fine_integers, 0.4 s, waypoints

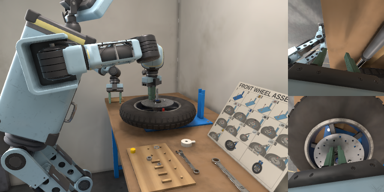R 494 99 150, -1 1 -100, 88 47 -1, 12. L 317 360 70, -9 -40 -91, 98 -19 -1, 57. Base. Camera 158 -994 449, 25 94 -25, 97 -26 -2
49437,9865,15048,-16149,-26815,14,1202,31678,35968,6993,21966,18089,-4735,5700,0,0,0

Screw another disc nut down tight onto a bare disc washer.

49571,9728,15049,-16390,-26772,33,2202,31721,35955,6994,21968,18092,-4732,5700,-13,-12,-5
